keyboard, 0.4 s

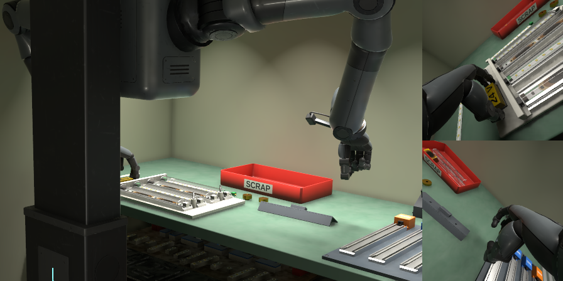R 352 339 1512, -1 100 -1, 51 1 86, 19, tips 17 22 107, 26 71 109, 6 44 74, -13 40 67. L -259 438 1846, 5 100 4, -68 7 -73, 67, tips 16 -5 123, 27 -89 125, 6 -88 125, -13 -42 58. Base. Camera 1331, 0 16 99, 100 -2 0

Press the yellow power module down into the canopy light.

L> r7 thumb 1 0 0 index 0 2 0 middle 0 1 0 ring 0 1 4
